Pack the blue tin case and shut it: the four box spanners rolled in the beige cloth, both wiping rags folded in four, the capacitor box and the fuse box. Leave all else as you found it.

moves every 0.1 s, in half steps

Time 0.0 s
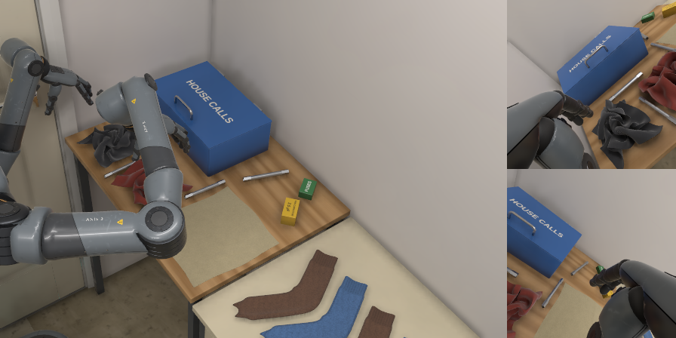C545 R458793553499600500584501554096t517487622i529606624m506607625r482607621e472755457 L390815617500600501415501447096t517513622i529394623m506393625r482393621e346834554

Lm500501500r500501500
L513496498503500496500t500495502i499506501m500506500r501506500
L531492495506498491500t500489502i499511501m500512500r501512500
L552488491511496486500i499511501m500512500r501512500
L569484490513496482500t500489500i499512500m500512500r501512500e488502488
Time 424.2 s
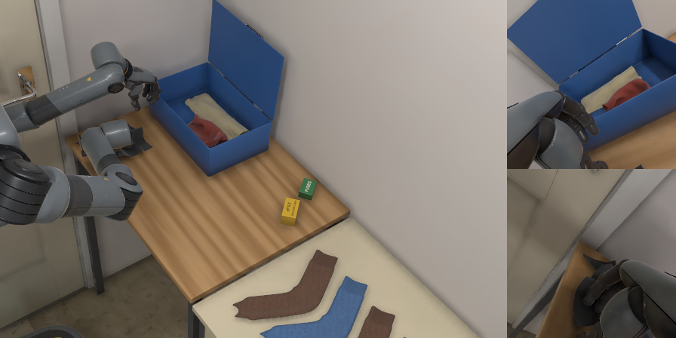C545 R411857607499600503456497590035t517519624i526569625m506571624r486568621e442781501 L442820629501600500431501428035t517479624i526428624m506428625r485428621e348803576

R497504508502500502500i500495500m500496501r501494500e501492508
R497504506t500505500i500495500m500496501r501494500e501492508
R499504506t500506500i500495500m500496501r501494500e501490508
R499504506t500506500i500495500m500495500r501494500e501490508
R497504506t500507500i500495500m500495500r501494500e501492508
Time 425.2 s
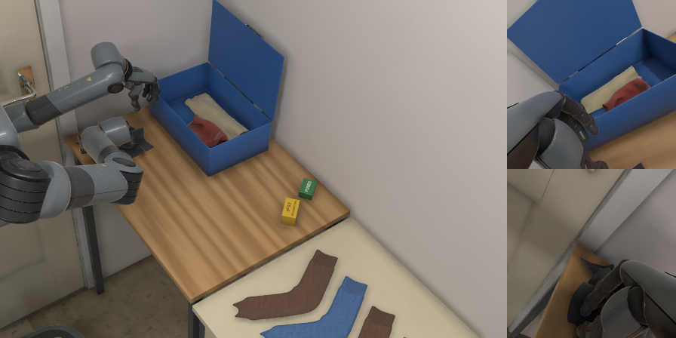C545 R410857609498600504456495590007t516532624i524554625m506556625r487550621e443775507 L442820629501600500431501428035t517479624i526428624m506428625r485428621e348803576

Rt500508499i499494499m500495500
Rt500506500i499494499m500495500r500498500
Rt501505500m500495500
Rt501506500m500495500
Rt501507499
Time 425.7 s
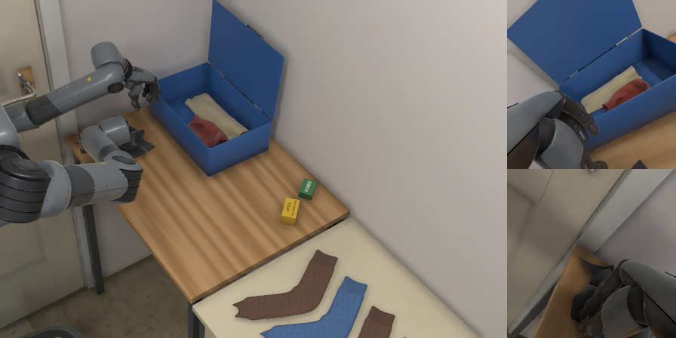C545 R410857610498600505456495590000t516537624i524548624m506549625r487548621e443774508 L442820629501600500431501428035t517479624i526428624m506428625r485428621e348803577

R502504498t501508499
R510504492500504500500t501509499
R517504485498508500500t501512496i500494498m500498499
R525504476496510499500t503522491i499488495m500494497
R528504470496512499500t505531485i498482491m500491495
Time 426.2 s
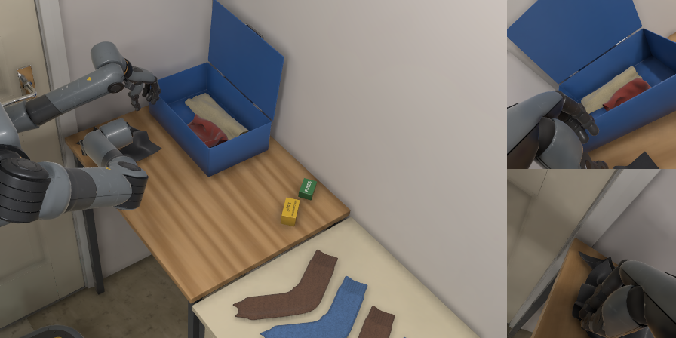C545 R413857607499600503460497592000t516541624i524549625m506548624r487548621e446775504 L442820629501600500431501428035t517479624i526428624m506428625r485428621e348803577

R530502471498512500500
R530502471498512500500
R529502473498512500500
R531502475498510500500
R531502473498510500500
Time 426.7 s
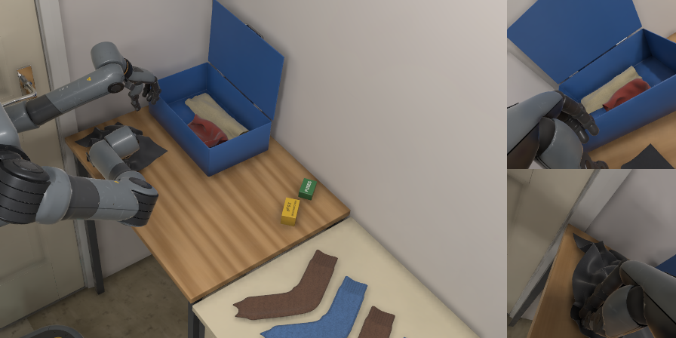C545 R422857599500600502471499596000t516543623i524550625m506548624r487548621e452778495 L442820629501600500431501428035t517479624i526428624m506428625r485428621e348803577

R533502473498510500500
R531502473498510500500
R531502473498510500500
R531502475500508500500
R530502477500508502500
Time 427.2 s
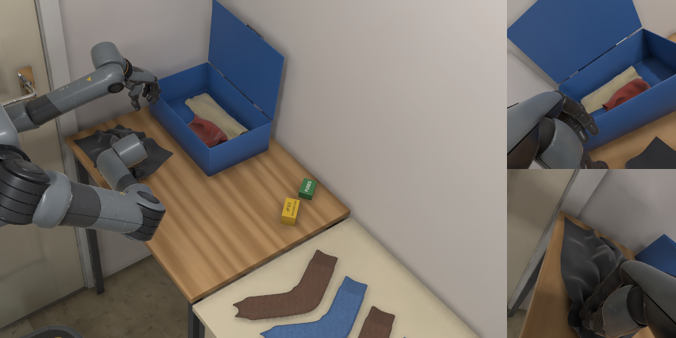C545 R429857593500600501478499598000t516543623i524550625m506548624r487548621e456780487 L442820629501600500431501428035t517479624i526428624m506428625r485428621e348803577

R524502480498508500500e512498480
R517502485498506500500e508496487
hold
hold
hold
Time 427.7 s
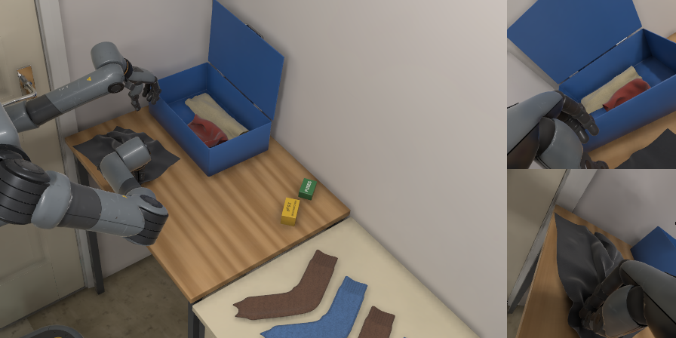C545 R433858590500600500482500598000t516543623i524550625m506548624r487548621e458779484 L442820629501600500431501428035t517479624i526428624m506428625r485428621e348803576

hold
R510502490500504500500 L503500496
R518502481500508500500 L504502491500502502500
R525502472500510500500 L506502487500506502500
R533502465500512500500 L509500485500506500500
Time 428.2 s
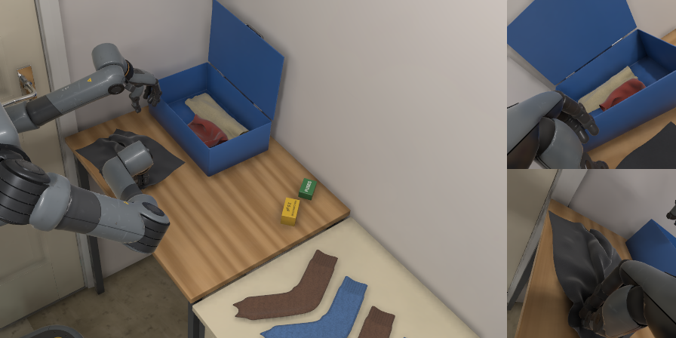C545 R437857585501600500488500599000t516543623i524550625m506548624r487548621e459780479 L443820627500600500429500430035t517479624i526428624m506428625r485428621e348803576

R535502462500514500500 L509500485500506500500
R533502461500516500500 L507502483500506500500
R535502462500516500500 L507502485500506500500
R535502462500514500500 L507502485500506500500
R533502461500514500500 L509502483500506500500
